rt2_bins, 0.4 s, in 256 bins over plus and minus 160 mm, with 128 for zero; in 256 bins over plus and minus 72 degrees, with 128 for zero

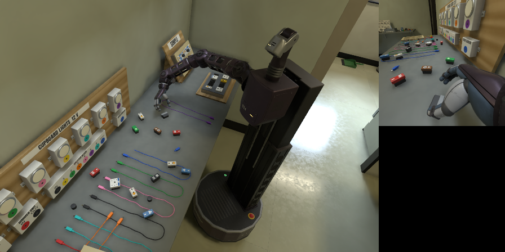R 388 -414 69, -17 65 -74, 97 25 0, 60, tips 12 3 104, 20 75 105, 6 76 105, -8 34 55, -18 33 50. Base. Camera 798 639 1026, -36 -62 -70, -91 41 10

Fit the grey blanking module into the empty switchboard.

0 128 128 99 128 128 128 66 128 128 128 128 128 128 128 128 128 128 128 128 128 128 128 128 128 128
